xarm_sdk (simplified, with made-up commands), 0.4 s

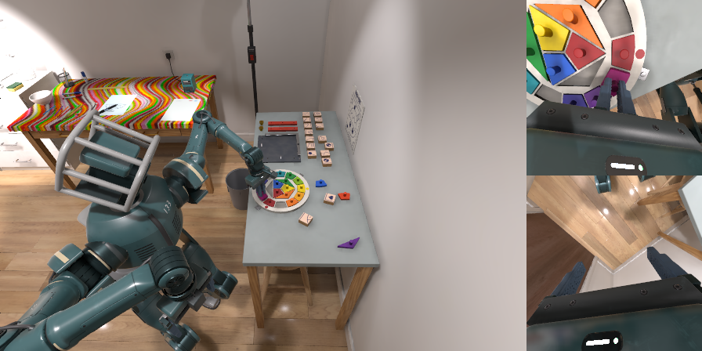R 398 -123 282, 0 0 -100, 0 100 0, 110. L 215 453 42, 12 1 -99, -21 -98 -3, 12. Base. Camera 697 -232 967, -40 59 -70, 85 53 -4
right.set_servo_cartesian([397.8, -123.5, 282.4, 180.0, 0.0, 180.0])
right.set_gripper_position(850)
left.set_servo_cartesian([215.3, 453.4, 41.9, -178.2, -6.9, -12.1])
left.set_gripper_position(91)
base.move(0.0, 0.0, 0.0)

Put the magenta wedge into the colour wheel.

left.set_servo_cartesian([213.2, 453.0, 36.9, -179.0, -4.9, -12.0])
left.set_gripper_position(0)
base.move(-0.1, 0.1, 0.0)
